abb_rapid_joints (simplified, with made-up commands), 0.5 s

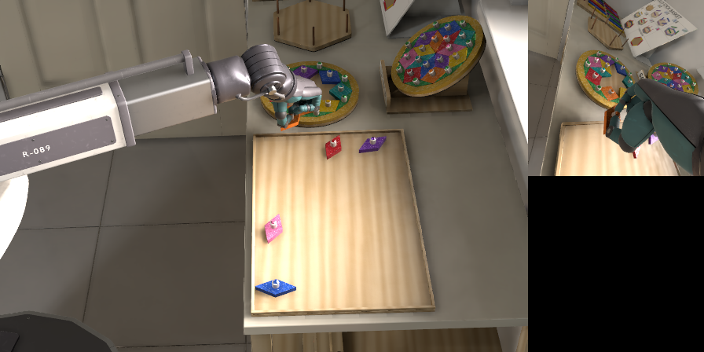R joints -33 91 128 24 -62 -42, 584 443 44, 0 0 -100, 35 94 0, 0, tips 18 35 104, 19 58 104, 7 33 77, -8 29 70, -17 31 62. Torso joints 511. Camera 874 -870 1154, -19 70 -68, 97 22 -4
MoveAbsJ [-33.1,91.2,128.1,24.0,-62.0,-42.4], v10, fine, tool0;
g_MoveTo 0.0;
Set_thumb [17.6,35.5,103.9];
Set_index [19.2,58.2,104.0];
Set_middle [6.7,33.5,77.1];
Set_ring [-7.8,29.3,70.2];
Set_little [-17.0,30.6,62.4];
Set_torso [511.4];

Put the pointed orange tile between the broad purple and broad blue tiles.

MoveAbsJ [-39.8,91.1,228.1,26.5,-64.1,-47.5], v800, fine, tool0;
g_MoveTo 0.3;
Set_thumb [17.5,36.7,102.7];
Set_index [18.9,55.2,102.5];
Set_middle [6.7,33.4,76.9];
Set_ring [-8.1,29.2,69.0];
Set_little [-16.5,31.3,63.6];
